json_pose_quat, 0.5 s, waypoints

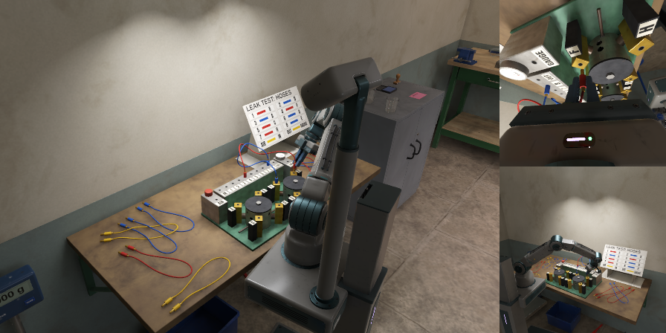R 330 -478 154, 26 47 -84, -88 47 -1, 12. Base. Camera -320 988 1094, 45 -73 -52, -85 -53 1
{"arm": {"position": [0.330, -0.478, 0.154], "rotation": [0.240, -0.495, 0.823, 0.141], "gripper": 0.012}, "base": [0.000, 0.000, 0.000]}

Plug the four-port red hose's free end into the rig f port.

{"arm": {"position": [0.334, -0.479, 0.137], "rotation": [0.246, -0.493, 0.821, 0.147], "gripper": 0.000}}
